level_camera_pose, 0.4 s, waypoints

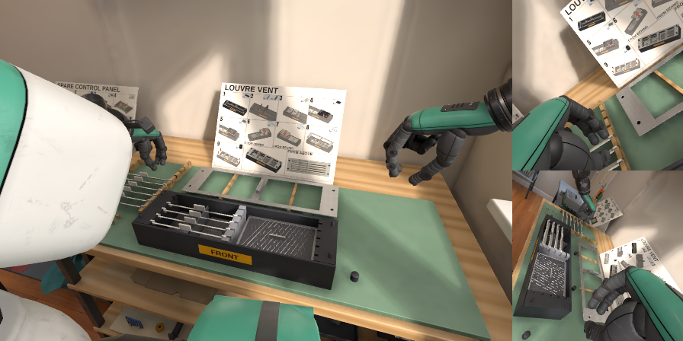R 241 237 373, -13 98 13, -74 -19 64, 15, tips 15 32 124, 23 61 125, 6 62 125, -10 41 66, -21 39 60. L -276 367 638, 4 99 10, -27 11 -96, 11, tips 15 -33 124, 24 -60 126, 6 -60 125, -10 -40 65, -21 -39 59. Base. Camera 499, -1 52 85, 100 1 0
R560559343487598513426481564015t500500500i500500500m500500500r500500500l500500500 L431592409504599510473511404011t500500500i500500500m500500500r500500500l500500500 B500500500

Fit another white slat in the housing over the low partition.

Rl499500499 L414594427503599510473510404011i500501500r500500501
